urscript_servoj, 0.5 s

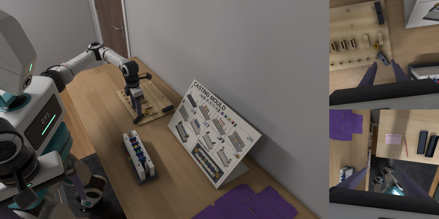R joints 144 62 -101 109 -52 115 -71, 320 -300 313, 0 0 -100, -82 -57 0, 128. L joints 98 70 -92 116 -86 92 -101, 404 319 83, 3 -1 -100, 54 -84 3, 52. Torso joints 330. Base. Camera 599 -490 822, -4 74 -67, 100 6 0
servoj([2.5145, 1.0797, -1.7708, 1.9110, -0.9121, 2.0088, -1.2441]) # right
rq_move(0) # right
servoj([1.7021, 1.2169, -1.5995, 2.0246, -1.5017, 1.6061, -1.7570]) # left
rq_move(151) # left
set_torso([0.330])
set_base([0.000, 0.000, 0.0000])

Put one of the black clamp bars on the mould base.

servoj([2.5136, 1.0793, -1.7711, 1.9102, -0.9127, 2.0085, -1.2448]) # right
servoj([1.5934, 1.4565, -1.6216, 2.3537, -1.7998, 1.3057, -1.2196]) # left
rq_move(185) # left
set_base([0.000, 0.000, 0.0001])
